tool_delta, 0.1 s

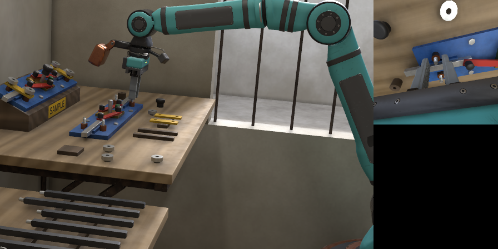R -139 397 1912, -9 100 1, -16 0 -99, 25. Camera 447, 2 24 97, 100 -7 0

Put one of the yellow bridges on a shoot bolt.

R532524473500502500500
